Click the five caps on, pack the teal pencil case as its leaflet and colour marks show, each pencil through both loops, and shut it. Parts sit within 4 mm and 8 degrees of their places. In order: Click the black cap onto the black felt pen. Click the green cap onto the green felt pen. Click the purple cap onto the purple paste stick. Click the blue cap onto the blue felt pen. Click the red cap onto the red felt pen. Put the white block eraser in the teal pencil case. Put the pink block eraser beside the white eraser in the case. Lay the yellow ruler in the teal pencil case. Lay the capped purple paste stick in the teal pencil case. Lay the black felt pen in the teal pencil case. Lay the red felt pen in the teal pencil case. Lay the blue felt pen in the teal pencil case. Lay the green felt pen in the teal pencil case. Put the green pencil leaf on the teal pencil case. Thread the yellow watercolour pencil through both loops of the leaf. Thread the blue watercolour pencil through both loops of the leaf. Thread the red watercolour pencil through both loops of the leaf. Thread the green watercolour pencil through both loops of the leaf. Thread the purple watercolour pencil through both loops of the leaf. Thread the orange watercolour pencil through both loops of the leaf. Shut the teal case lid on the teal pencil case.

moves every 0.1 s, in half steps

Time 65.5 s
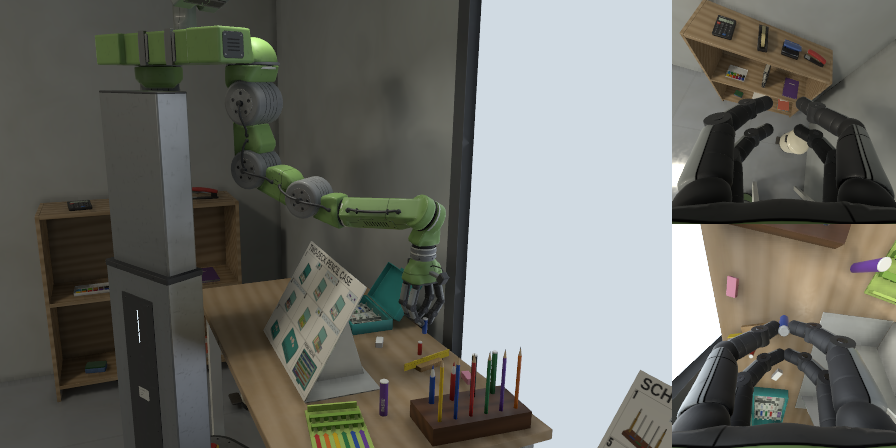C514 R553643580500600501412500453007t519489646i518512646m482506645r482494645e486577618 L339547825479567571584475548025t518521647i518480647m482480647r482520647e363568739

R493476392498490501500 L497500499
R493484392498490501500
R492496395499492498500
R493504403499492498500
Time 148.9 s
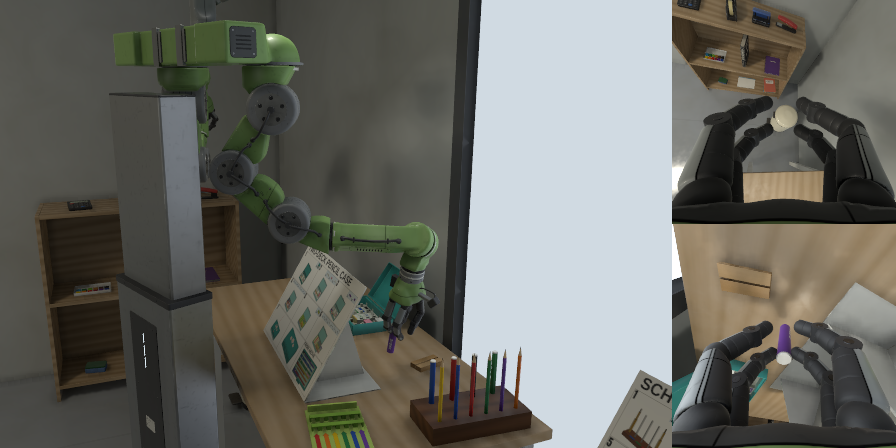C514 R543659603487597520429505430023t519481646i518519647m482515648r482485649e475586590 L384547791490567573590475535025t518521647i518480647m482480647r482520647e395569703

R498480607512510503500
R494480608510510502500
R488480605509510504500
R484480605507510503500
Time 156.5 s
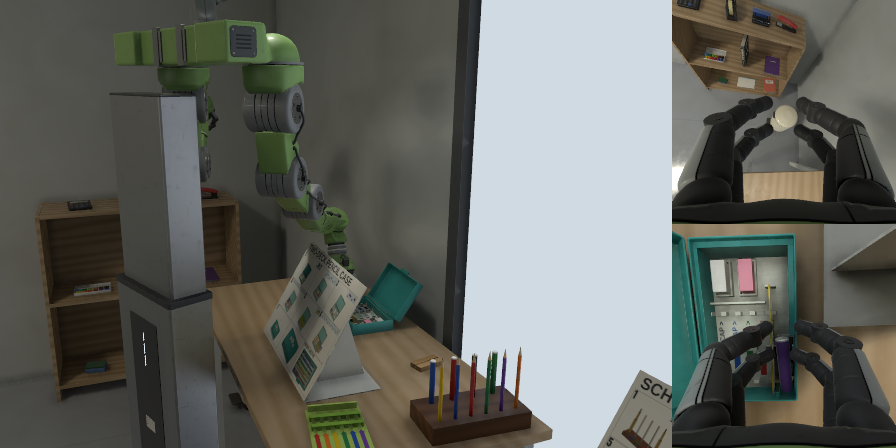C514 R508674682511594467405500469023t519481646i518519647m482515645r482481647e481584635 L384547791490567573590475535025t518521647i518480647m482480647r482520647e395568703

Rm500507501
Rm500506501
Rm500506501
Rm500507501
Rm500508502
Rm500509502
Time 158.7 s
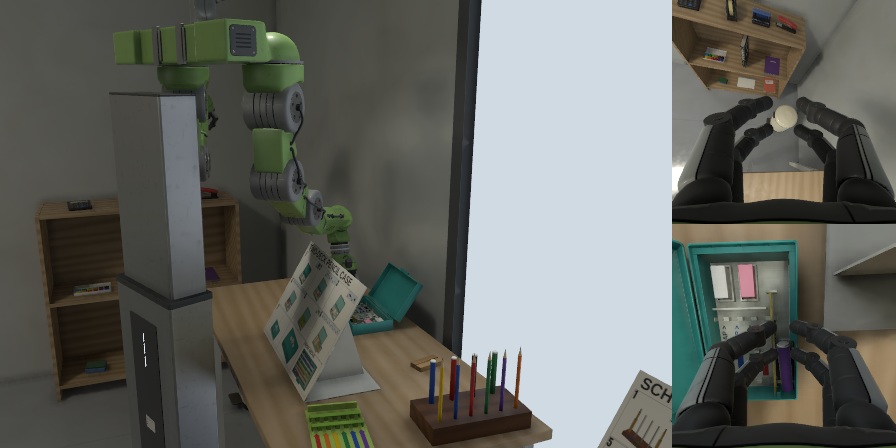C514 R510672679509596475405500469012t519486646i518513647m482515646r482485647e480586627 L384546791490567573590475535025t518521647i518480647m482480647r482520647e395568702

R503502495502500501500t500505500i500494500m500495500r500505500
R511502481514500504500t500505500i500494499m500495500r500505500
R519504465525500507500t500505500i500494499m500495500r500505500
R516512466522500506500t500505500m500495500r500505500
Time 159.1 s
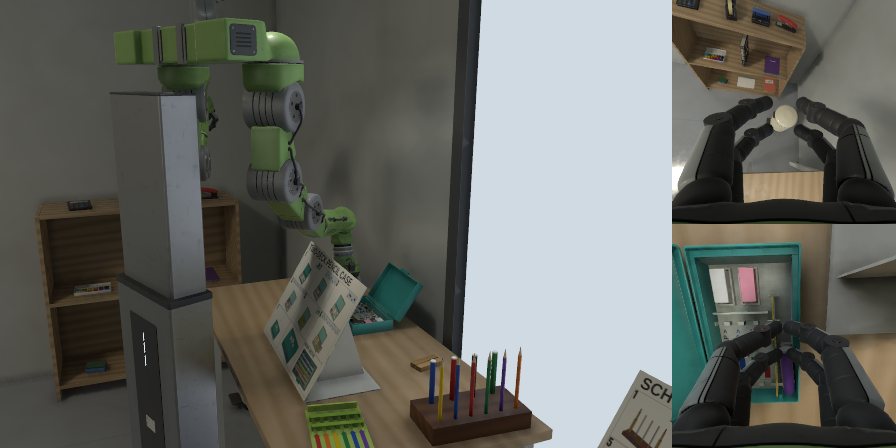C514 R512673676506598482405500469000t519492647i518507647m482509647r482491647e479589619 L384547792490567573590475535025t518521647i518480647m482480647r482520647e395568702

R509520482t500504500m500495500r500505500
R500518500502500501500t500504498i500494498m500495498r500505498
R498508510t500505498i500492497m500494497r500506497
R496500514r500506497
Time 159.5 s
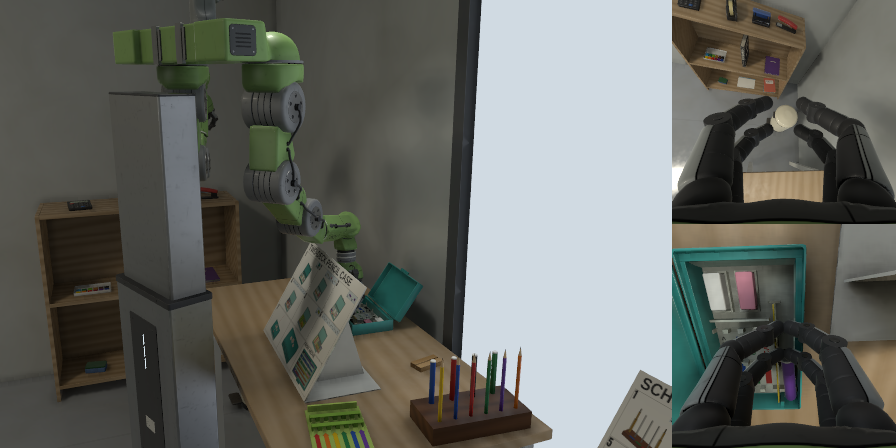C514 R512676675504599487405500469000t519494647i518506647m482506647r482494647e479590617 L384547791490567573590475535025t518521647i518480647m482480647r482520647e395568702

R495498511
R493486514
R493478514
R495480511t500504498i500493497
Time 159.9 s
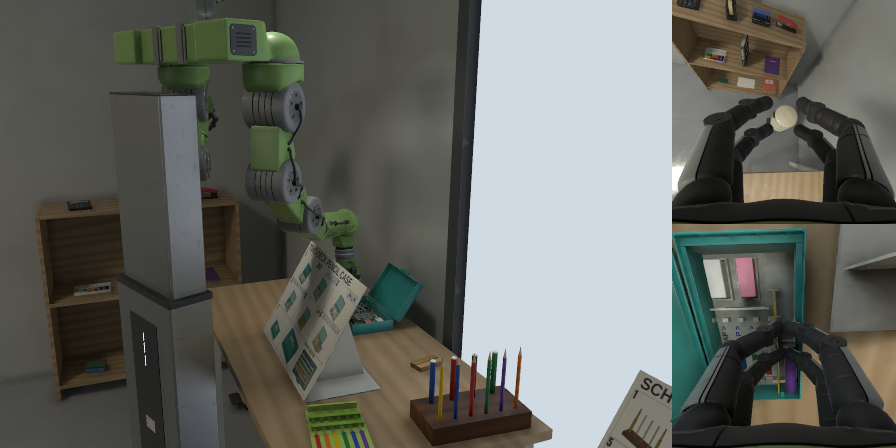C514 R511674679505599487405500469000t519494647i518506647m482506646r482494647e479589619 L384547791490567573590475535025t518521647i518480647m482480647r482520647e395568702

Rm500495498
Ri500494497
R501500498
Rr500505498
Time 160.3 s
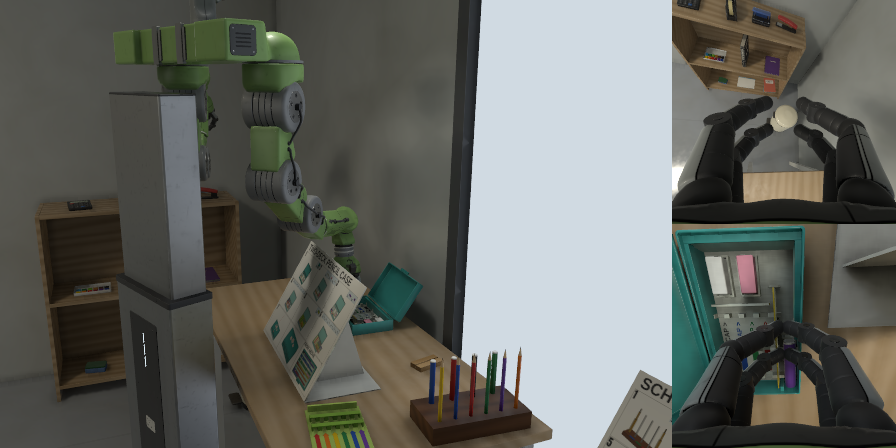C514 R511673680505599487405500469000t519494647i518506647m482506646r482494647e479589619 L384547791490567573590475535025t518521647i518480647m482480647r482520647e395568702

Rt500503498
hold
Rm500496498
R502496496i500495498r500504498
R506476492500502500500t500499499i500500499m500500499r500500499
R517454482t500491500i500510500m500509500r500491500
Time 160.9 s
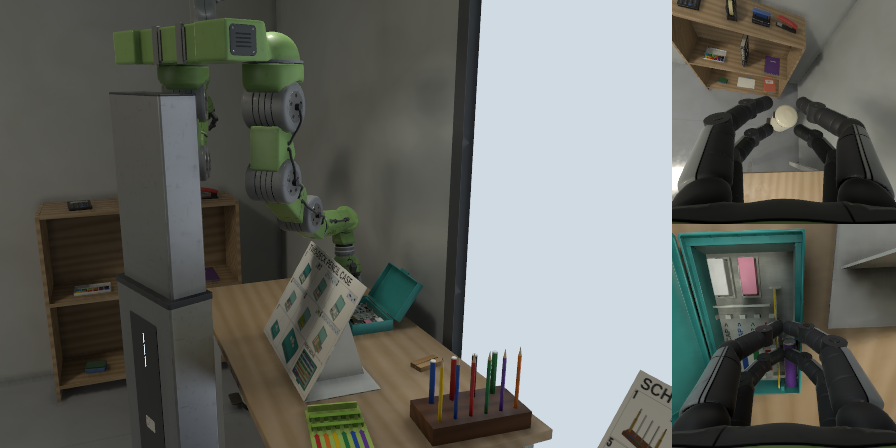C514 R511672679504599487405500469000t519493646i518506647m482507646r482494646e479589619 L384547791490567573590475535025t518521647i518480647m482480647r482520647e395568702

R545448461501506503500t500486500i500515500m500514500r500486500
R568456439502508505500i500514501r500487501
R581460427502510505500r500492500
R584462425501510503500
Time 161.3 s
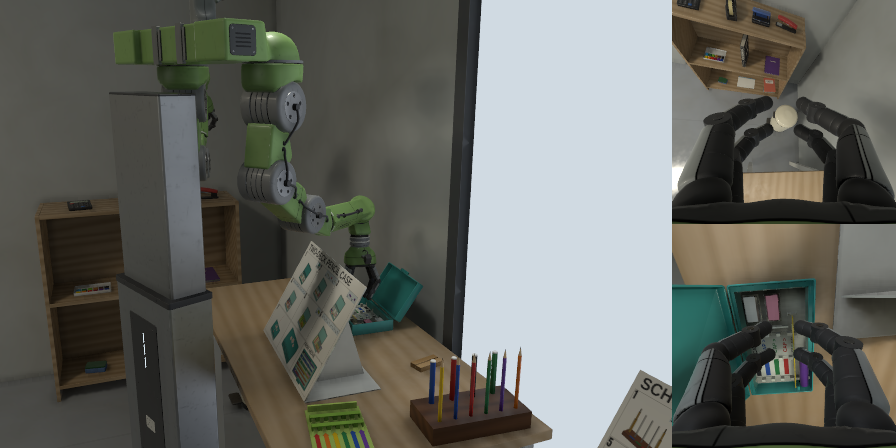C514 R523662669501599488403498474025t519479646i518520647m482520646r482480647e481587612 L384547791490567573590475535025t518521647i518480647m482480647r482520647e395568702

R583466422501510503500i500501500r500499500
R580468420502508501500
R577470417502508501500t500501500
R574472413500508500500i500499500m500499500
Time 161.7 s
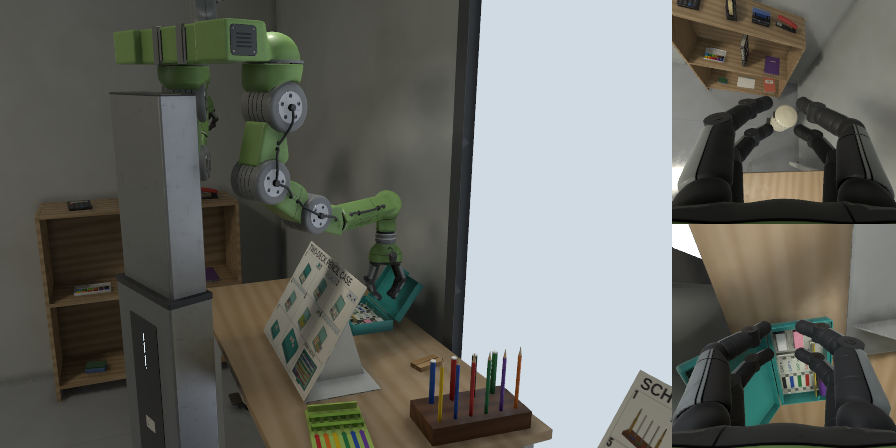C514 R540656654499600491402497480026t519479646i518521647m482521646r482479647e485585606 L384547791490567573590475535025t518521647i518480647m482480647r482520647e395568702

R571474410502508501500
R568476406502508501500
R566478403502508501500
R562478401500508500500
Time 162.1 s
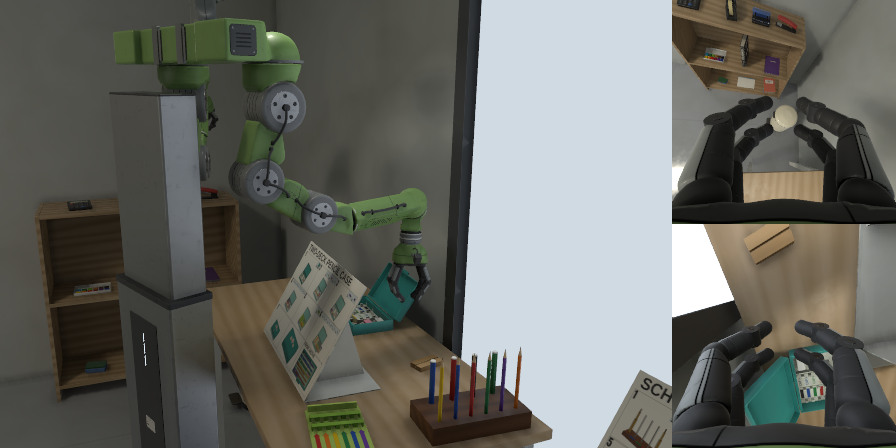C514 R554650635497600493401496486024t519480646i518520647m482520646r482479647e488584602 L384547791490567573590475535025t518521647i518480647m482480647r482520647e395568702

R557480398500506500500
R551482396500506500500
R546484393502508501500
R541484393503508499500
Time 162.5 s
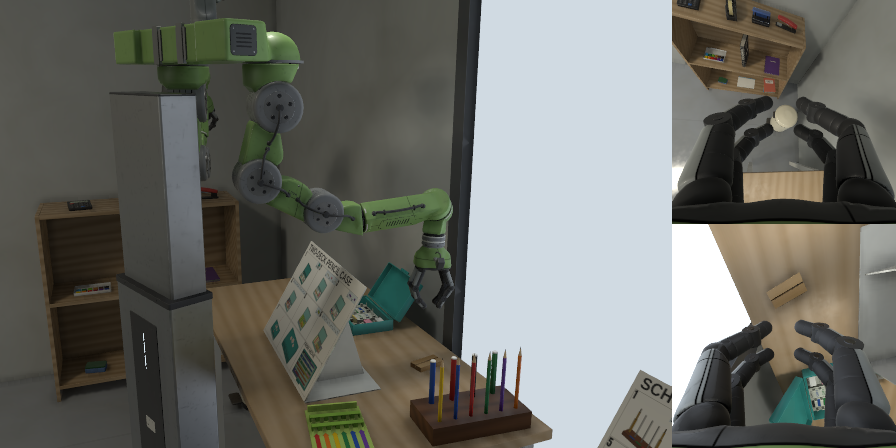C514 R565647614496600494401496491024t519480646i518520647m482520646r482479647e493582597 L384547791490567573590475535025t518521647i518480647m482480647r482520647e395568702

R539484390501508498500
R534488390501506498500
R529488387501508498500
R525488386501508498500
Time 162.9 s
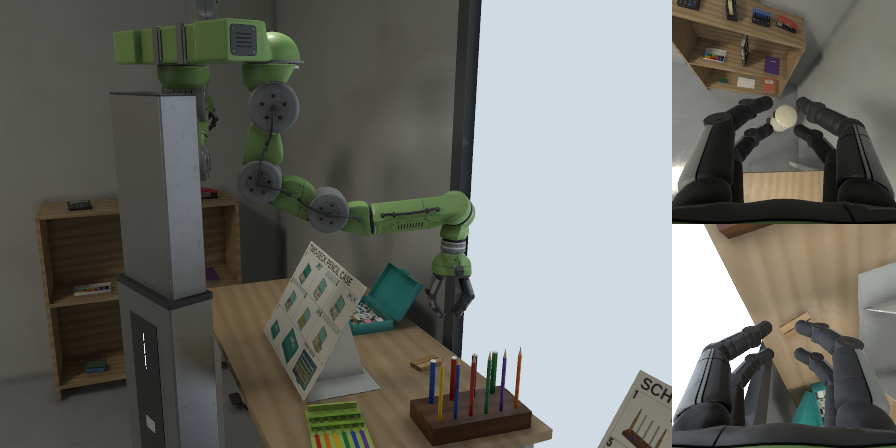C514 R572644592497600497400497496024t519480646i518520647m482520646r482479647e497580591 L384547791490567573590475535025t518521647i518480647m482480647r482520647e395568702

R521490386501508498500
R516492386501508498500
R512492384501510498500
R509492383502510496500
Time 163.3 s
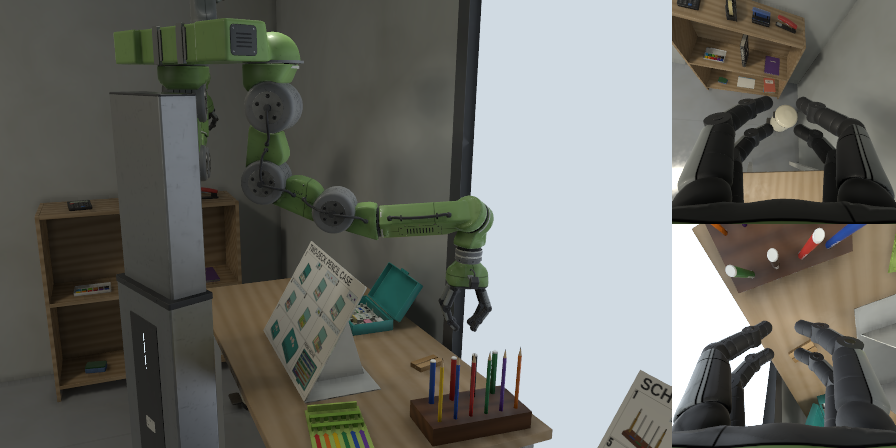C514 R576643569498600499400498502024t519480646i518520647m482520646r482479647e502578583 L384547791490567573590475535025t518521647i518480647m482480647r482520647e395568702

R506494388502510496500
R505494396500510496500
R503496418499508497500
R502496444499506497500
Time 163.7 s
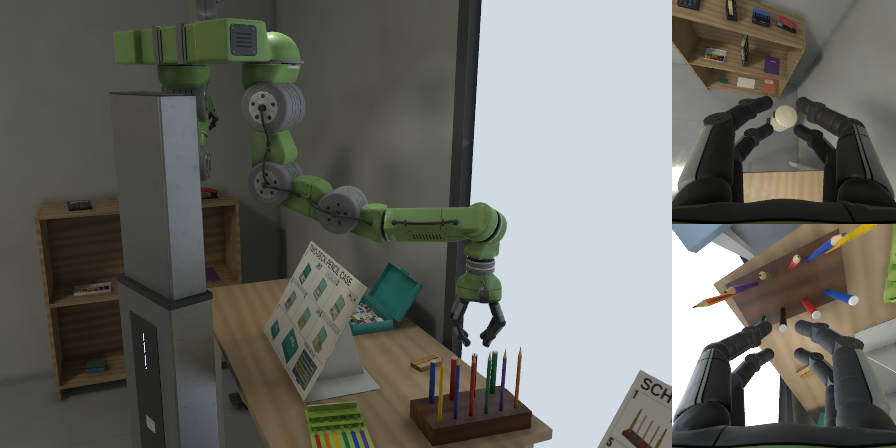C514 R578642548500600500400500509024t519480646i518520647m482520646r482479647e506576575 L384547791490567573590475535025t518521647i518480647m482480647r482520647e395568702

R500498471
hold
hold
hold
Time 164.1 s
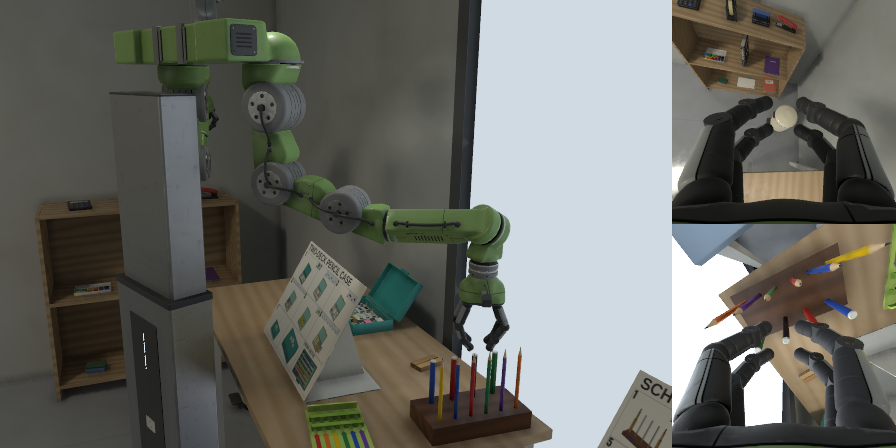C514 R578642544500600500401500510024t519480646i518520647m482520646r482479647e507576574 L384547791490567573590475535025t518521647i518480647m482480647r482520647e395568702

hold
hold
hold
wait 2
R497498501
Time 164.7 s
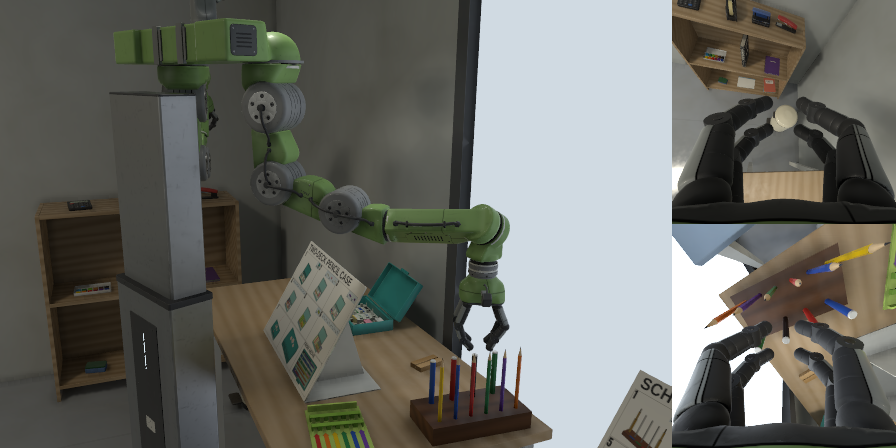C514 R578642544500600500401500510024t519480646i518520647m482520646r482479647e507576574 L384547791490567573590475535025t518521647i518480647m482480647r482520647e395568702

hold
hold
hold
R495526502
R492550503500498500500
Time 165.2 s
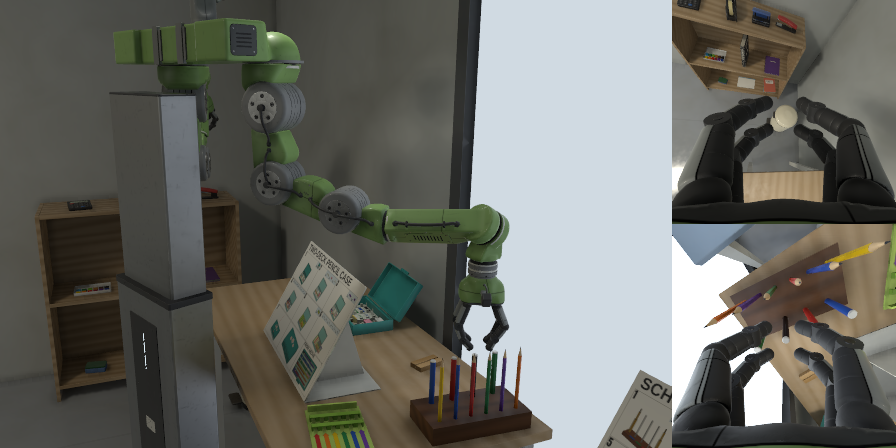C514 R578643545500600500401500510024t519480646i518520647m482520646r482479647e506577574 L384547791490567573590475535025t518521647i518480647m482480647r482520647e395568702

R493558501
R498544499
R498528499
hold
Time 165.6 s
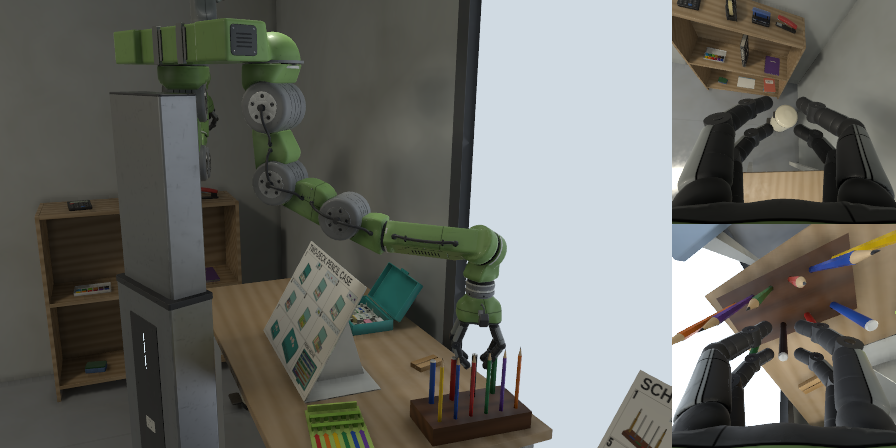C514 R577653545500600500400500509024t519480646i518520647m482520646r482479647e507580574 L384547791490567573590475535025t518521647i518480647m482480647r482520647e395568702

hold
hold
hold
hold
Rt500504500i500496500m500496501r500504501
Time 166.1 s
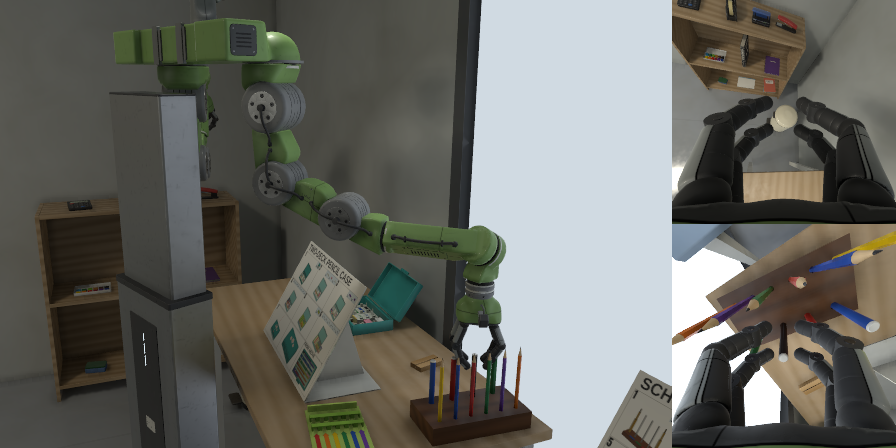C514 R577653545500600500400500509024t519480646i518520647m482520646r482479647e506580574 L384547791490567573590475535025t518521647i518480647m482480647r482520647e395568702

hold
Rm500496501r500504501
Rm500496500r500505500
Rm500495500r500506499
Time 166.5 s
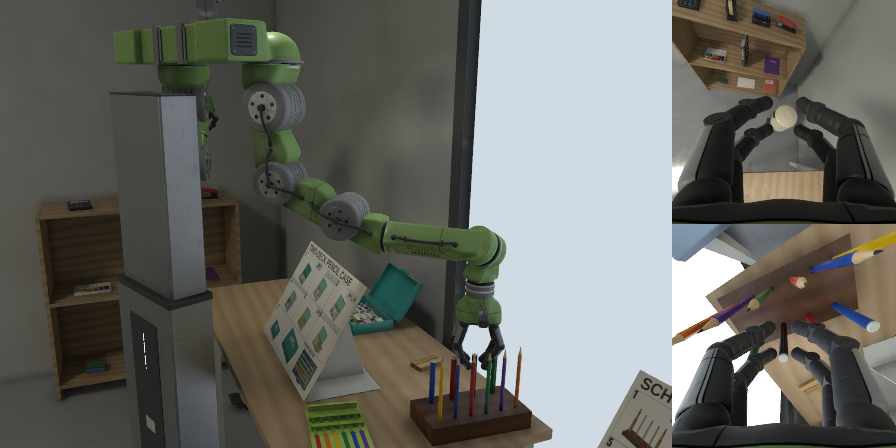C514 R577653545500600500400500509016t519484646i518516647m482515647r482484648e506580574 L384547791490567573590475535025t518521647i518480647m482480647r482520647e395568702

Rm500495500r500506499
Rm500494499r500506499
Rm500494499r500506499
Rm500493498
Rm500493498r500507498
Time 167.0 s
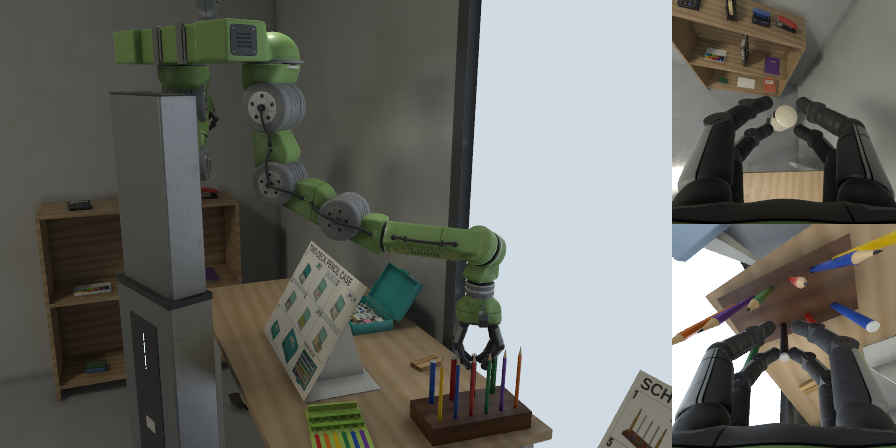C514 R577653545500600500400500509016t519484646i518516647m482512648r482488648e506580574 L384547791490567573590475535025t518521647i518480647m482480647r482520647e395568702

Rm500492497r500508498
Rm500491497r500509497
R498496499
R498474499
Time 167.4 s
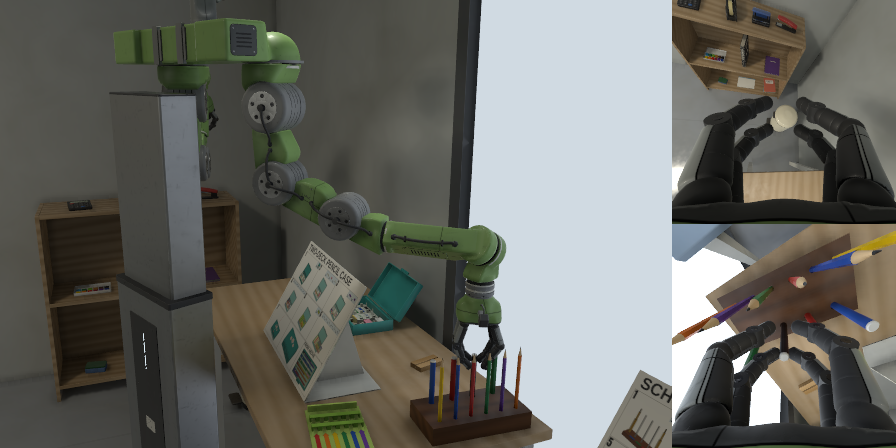C514 R577652545500600500400500509016t519484646i518516647m482511648r482488648e506580574 L384547791490567573590475535025t518521647i518480647m482480647r482520647e395568702

R497448501
R497428505
R493428514
R484448548
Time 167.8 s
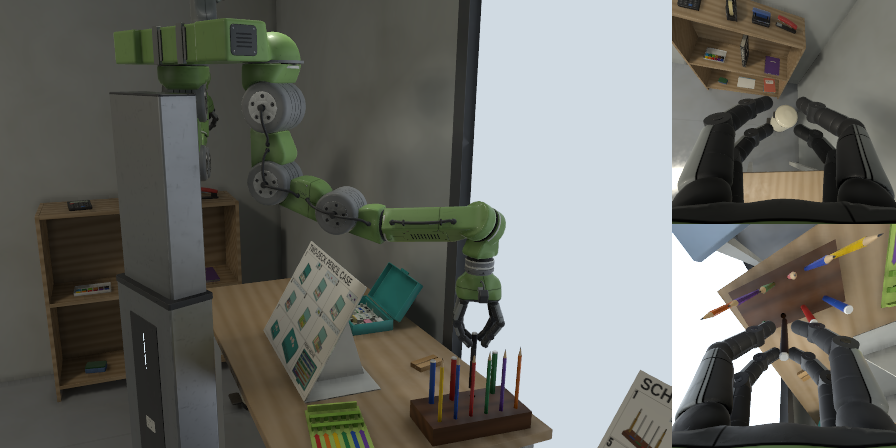C514 R577639547501600499400501509016t519484646i518516647m482511648r482488648e505577575 L384547791490567573590475535025t518521647i518480647m482480647r482520647e395568702

R474474583
R468492605
R469494609
R467496608499498502500
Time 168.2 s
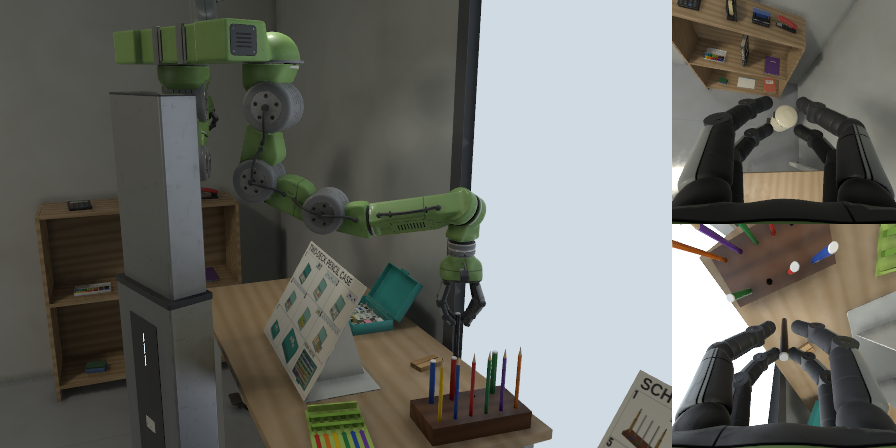C514 R571637568501600499400501509016t519484646i518516647m482511648r482488648e496579583 L384547791490567573590476535025t518521647i518480647m482480647r482520647e395568702

R468496606499496502500
R468496606502494501500
R468496606502494501500
R466496605502494501500
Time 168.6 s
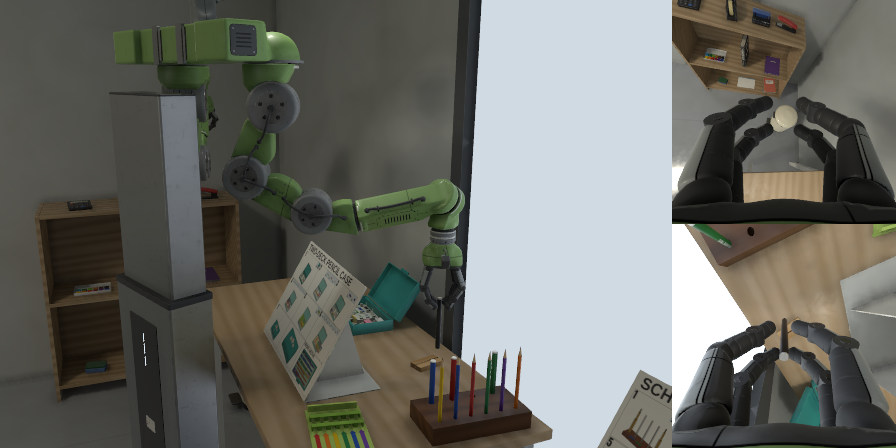C514 R564636590501600498400501505016t519484646i518516647m482511648r482488648e488581589 L384547791490567573590475535025t518521647i518480647m482480647r482520647e395568702

R466494605502494501500
R468494606502492501500
R468496606499492502500
R466496605499492502500
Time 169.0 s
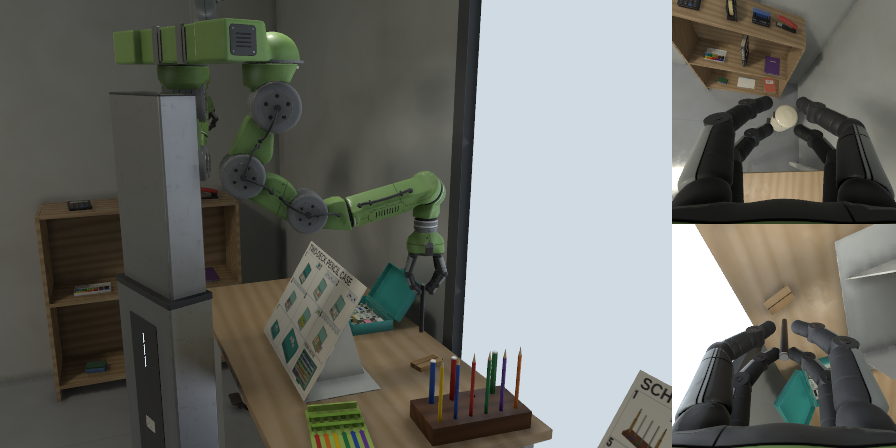C514 R558635612500600497400500500016t519484646i518516647m482511648r482488648e484581594 L384547791490567573590475535025t518521647i518480647m482480647r482520647e395568702

R466498605502492501500
R465498603502490501500
R465498603502490501500
R464498605502490501500
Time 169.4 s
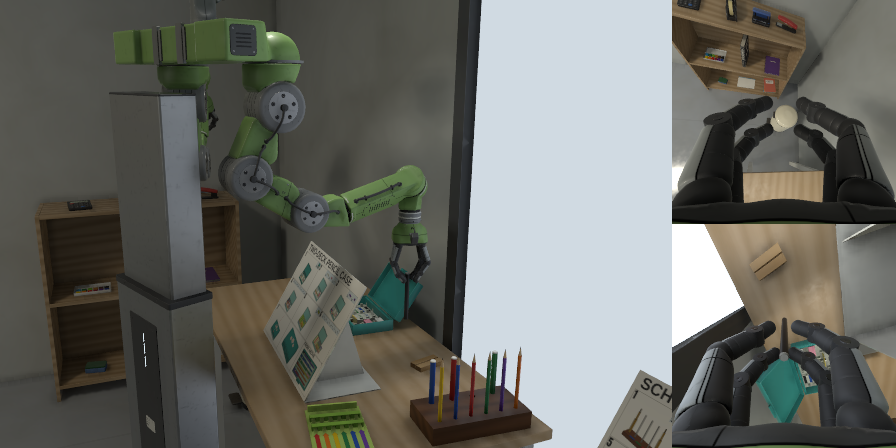C514 R551634633500600497400500494016t519484646i518516647m482511648r482488648e483582598 L384547791490567573590475535025t518521647i518480647m482480647r482520647e395568702

R466500605502490501500
R464502605502490501500
R465504603500490500500
R465506603500488500500
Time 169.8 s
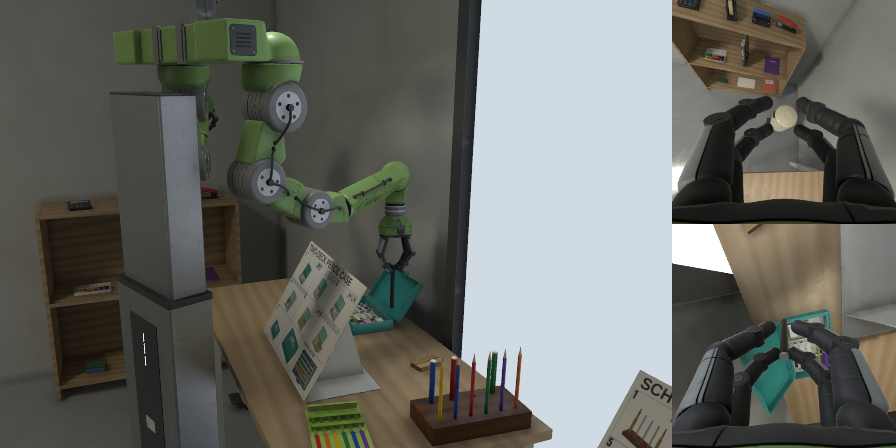C514 R543635655501600495401500486016t519484646i518516647m482511648r482488648e485582605 L384547791490567573590475535025t518521647i518480647m482480647r482520647e395568702

R465506603502488501500
R463508602502490501500
R463510602502490501500
R462512604503490499500
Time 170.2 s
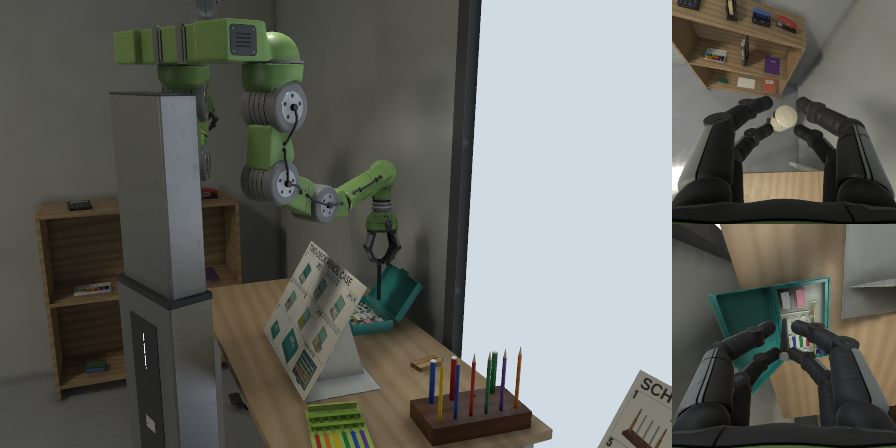C514 R536637676500600495402499479016t519484646i518516647m482511648r482488648e488581616 L384547791490567573590475535025t518521647i518480647m482480647r482520647e395568702

R463512602503490499500
R463516602501490498500
R464518600500492500500
R463518598502492501500
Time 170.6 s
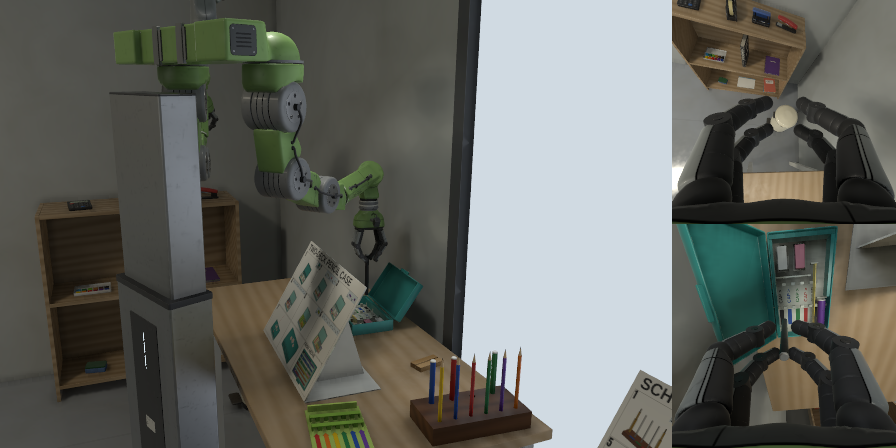C514 R528641697501600494404499473016t519484646i518516647m482511648r482488648e490579631 L384547791490567573590475535025t518521647i518480647m482480647r482520647e395568702

R466518590503492499500
R474514570503494499500
R483510545503496499500
R492504521
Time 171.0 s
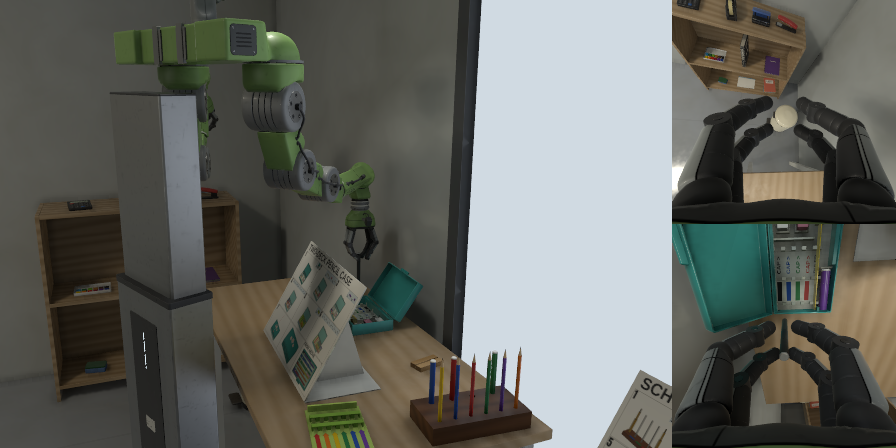C514 R523644711502600494405500469016t519484646i518516647m482511648r482488648e491574643 L384547792490567573590475535025t518521647i518480647m482480647r482520647e395568702

hold
hold
R502498496
hold
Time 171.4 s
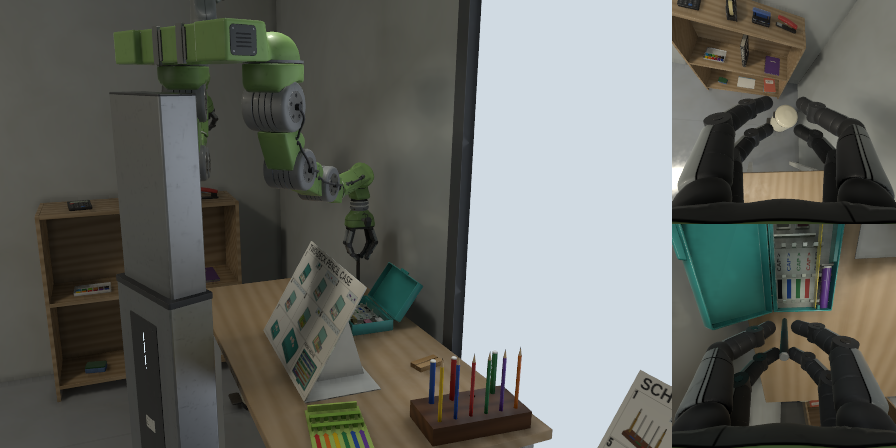C514 R523644711502600495405500469016t519484646i518516647m482511648r482488648e491574644 L384547791490567573590475535025t518521647i518480647m482480647r482520647e395568702

hold
hold
hold
hold
hold
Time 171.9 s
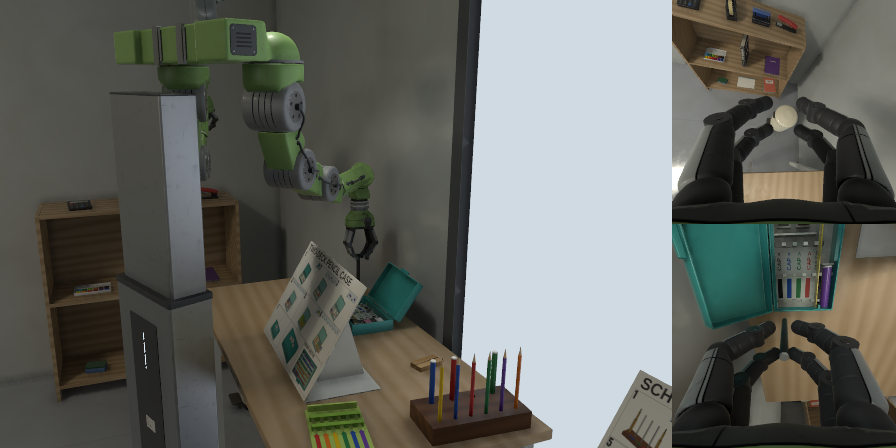C514 R523644711502600495405500469016t519484646i518516647m482511648r482488648e491574644 L384547791490567573590475535025t518521647i518480647m482480647r482520647e395568702

hold
R500498496
R501498494
hold
hold
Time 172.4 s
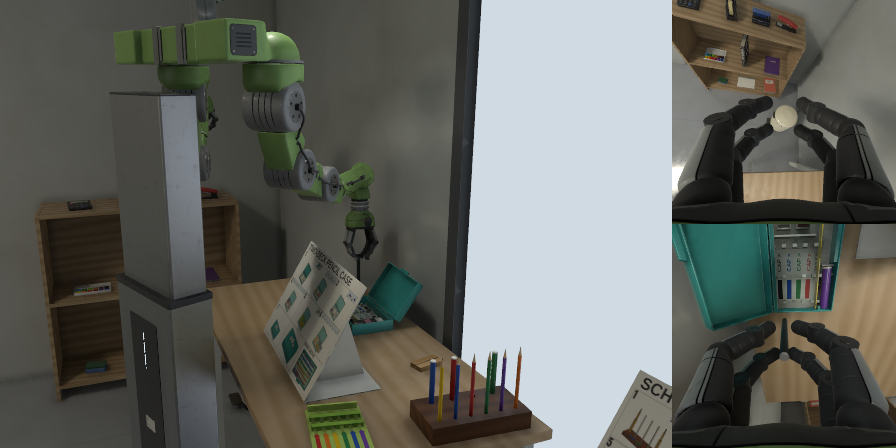C514 R523644711502600495405500469016t519484646i518516647m482511648r482488648e491574643 L384547791490567573590475535025t518521647i518480647m482480647r482520647e395568702

hold
R504520486
R511538472
R517536450
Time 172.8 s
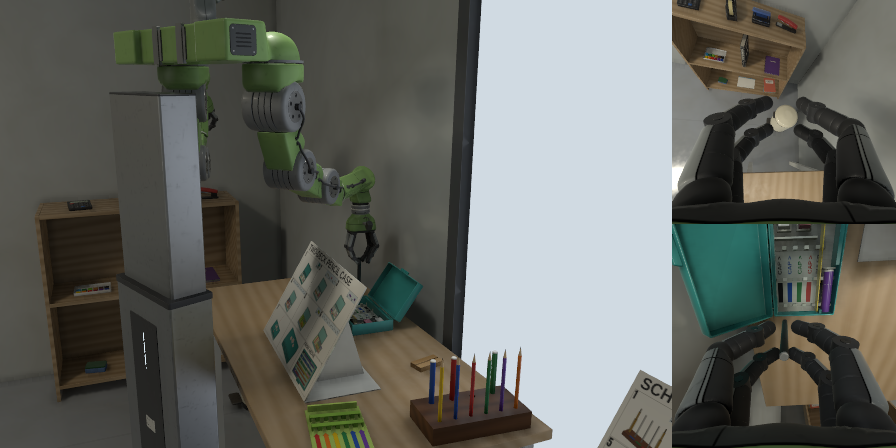C514 R524648709502600495405500469016t519484646i518516647m482511648r482488648e491576642 L384547791490567573590475535025t518521647i518480647m482480647r482520647e395568702

R521516437
R522512431
R520518430
R520528434
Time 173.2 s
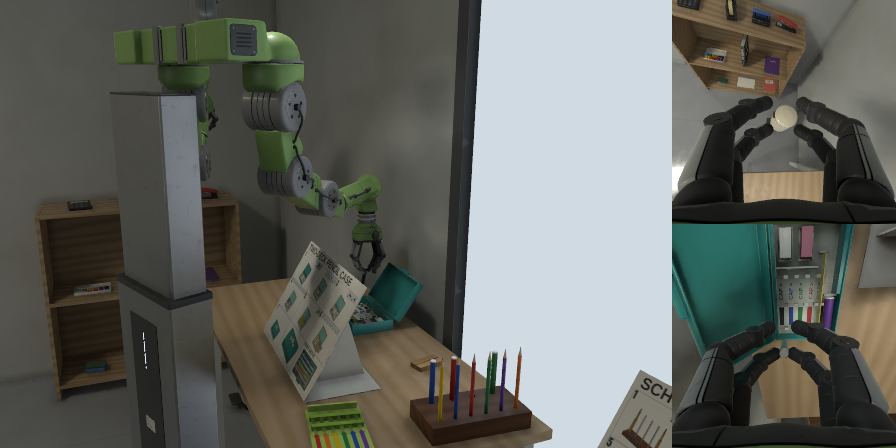C514 R528652696502600495405500469016t519484646i518516647m482511648r482488648e490582631 L384547791490567573590475535025t518521647i518480647m482480647r482520647e395568702

R517534440
R517544446
R514550451
R513558458
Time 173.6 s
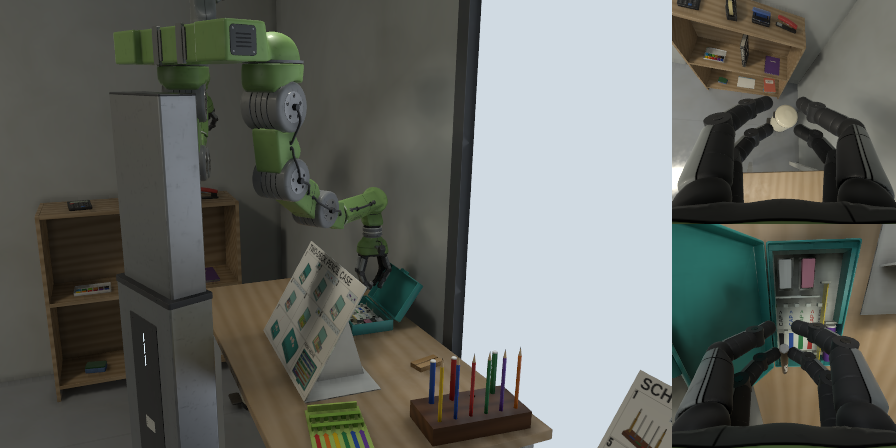C514 R532660685502600495405500469016t519484646i518516647m482511648r482488648e489587624 L384547791490567573590475535025t518521647i518480647m482480647r482520647e395568702

R510560465
R506558474
R504550482
R502530490
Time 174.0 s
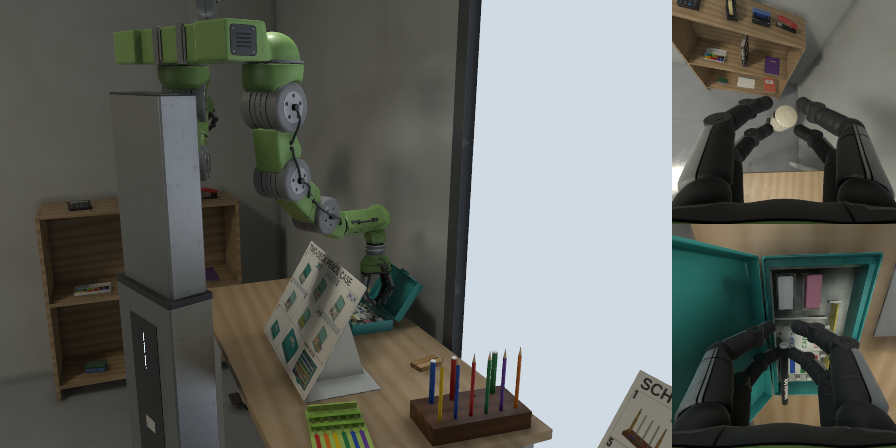C514 R533672680502600495405500469016t519484646i518516647m482511648r482488648e489590622 L384547791490567573590475535025t518521647i518480647m482480647r482520647e395568702

hold
hold
hold
hold
